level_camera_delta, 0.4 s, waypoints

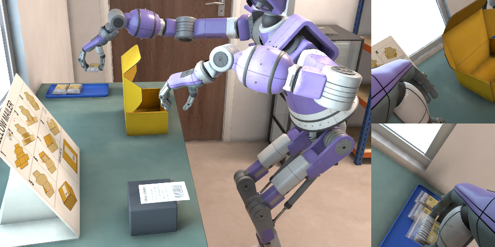R -368 549 1649, 0 100 0, -100 0 -8, 43, tips 15 16 124, 21 74 125, 4 74 125, -13 74 121. L -12 486 1134, -14 97 20, 97 17 -19, 35, tips 15 -22 124, 21 -71 125, 4 -72 125, -13 -72 122. Base. Camera 1480, 1 44 90, 100 -2 0

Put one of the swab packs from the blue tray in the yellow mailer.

R539491490500500500485t502510499i500494499m500497499r500500500 L500500500500500500501t500499500m500500500 B500500500
